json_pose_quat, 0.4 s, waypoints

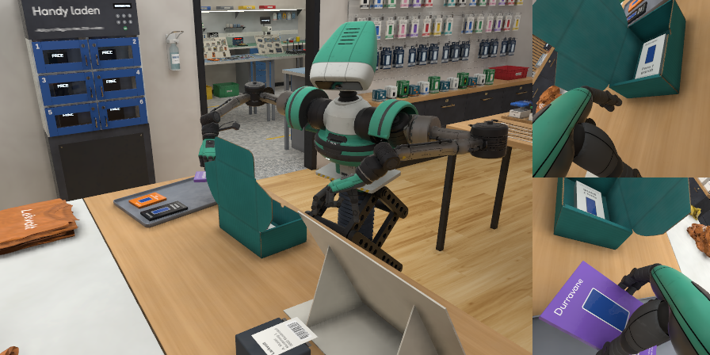R 438 -321 112, 1 1 -100, 62 78 1, 83, tips 15 -7 124, 23 91 126, 6 91 125, -10 42 56, -22 42 51. L 430 279 150, 18 -3 -98, -53 84 -12, 96, tips 15 12 123, 23 -106 124, 6 -106 125, -10 -40 66, -21 -39 60. Base. Camera 1337 1035 706, -61 -71 -35, -76 65 -2
{"right": {"position": [0.438, -0.321, 0.112], "rotation": [0.005, 0.329, 0.944, 0.005], "gripper": 0.083, "thumb": [0.015, -0.007, 0.124], "index": [0.023, 0.091, 0.126], "middle": [0.006, 0.091, 0.125], "ring": [-0.010, 0.042, 0.056], "little": [-0.022, 0.042, 0.051]}, "left": {"position": [0.430, 0.279, 0.150], "rotation": [0.082, -0.278, 0.956, -0.037], "gripper": 0.096, "thumb": [0.015, 0.012, 0.123], "index": [0.023, -0.106, 0.124], "middle": [0.006, -0.106, 0.125], "ring": [-0.010, -0.040, 0.066], "little": [-0.021, -0.039, 0.060]}, "base": [0.000, 0.000, 0.000]}

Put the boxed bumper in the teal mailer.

{"right": {"position": [0.450, -0.218, 0.147], "rotation": [0.010, 0.538, 0.843, 0.014], "gripper": 0.069, "thumb": [0.016, 0.026, 0.127], "index": [0.023, 0.075, 0.126], "middle": [0.005, 0.073, 0.123], "ring": [-0.010, 0.042, 0.057], "little": [-0.021, 0.041, 0.052]}, "left": {"position": [0.430, 0.278, 0.150], "middle": [0.005, -0.106, 0.125]}}
